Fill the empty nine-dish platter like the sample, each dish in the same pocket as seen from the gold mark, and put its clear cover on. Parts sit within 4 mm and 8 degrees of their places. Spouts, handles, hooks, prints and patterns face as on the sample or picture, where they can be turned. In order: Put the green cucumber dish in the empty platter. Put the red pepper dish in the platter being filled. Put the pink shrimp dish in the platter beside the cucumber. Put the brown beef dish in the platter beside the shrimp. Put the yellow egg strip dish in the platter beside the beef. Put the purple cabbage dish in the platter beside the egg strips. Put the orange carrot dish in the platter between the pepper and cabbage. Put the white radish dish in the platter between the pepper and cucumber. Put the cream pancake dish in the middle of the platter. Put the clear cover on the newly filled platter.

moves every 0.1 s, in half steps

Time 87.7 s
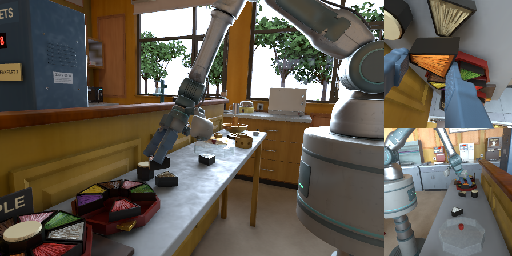C509 R474556421461585465558493419057e543418433

R450496399506534494500
R450496399506534494500
R452498401506534496500
R450498403504534498500
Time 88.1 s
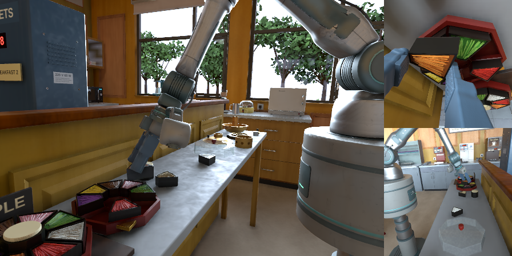C509 R463556400458588480535495406057e539417413

R452498403504536500500
R452494405504538502500
R452492411504538506500
R457494417502538506500
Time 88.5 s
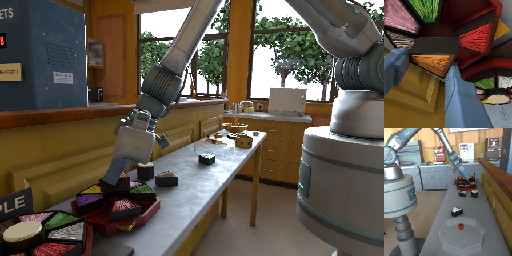C509 R452556380453588496507499400057e537420395

R464496430502538506500
R471494446502536508500
R480496463501534510500
R489498477500530508500
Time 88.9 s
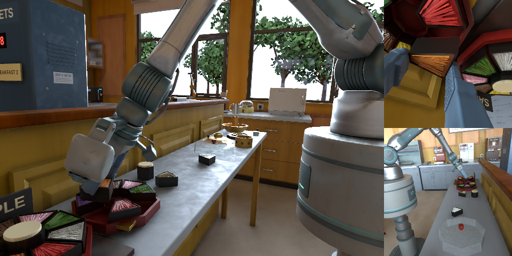C509 R447556370450586509483500401057e536425382

R495506488500520504500
R498510496502510502500
R502508502
hold
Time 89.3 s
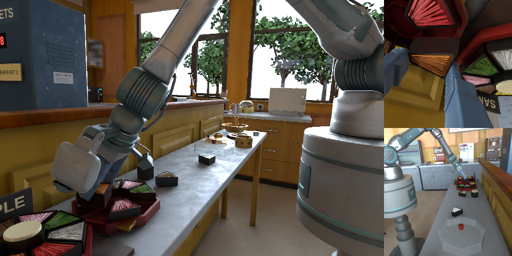C509 R446558369449585515473501404057e535429378

hold
hold
R504504504
R504512504
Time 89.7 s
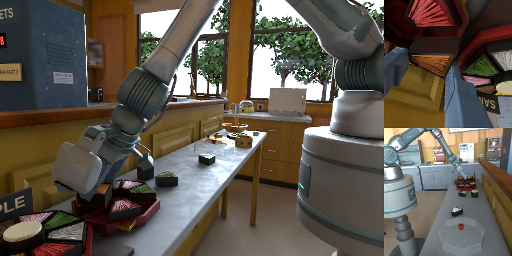C509 R446559369449585515473501404057e535429378

R504522504
R504528504
R504530504
R502524502
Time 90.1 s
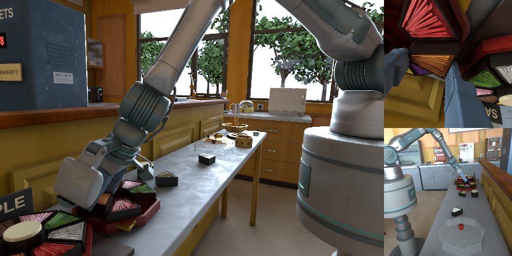C509 R446565369449585515473501404057e533433378

R502520500
R504514500
R504508502
R504504502
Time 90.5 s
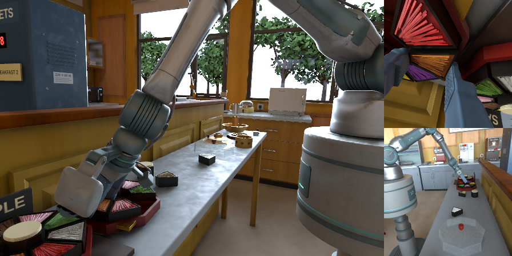C509 R446569369449585515474501404057e531435377

hold
R502500502500500500510
R502498500
hold
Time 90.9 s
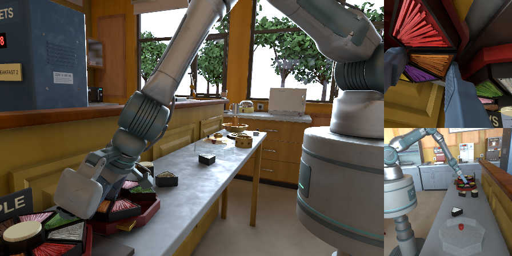C509 R446569369449585515473501404068e531436377

R504494500
hold
hold
hold
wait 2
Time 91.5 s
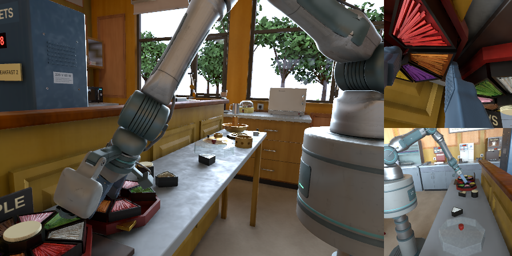C509 R446569369449585515473501404067e531436377

R502484500
R502468502
R504456502
R506456506
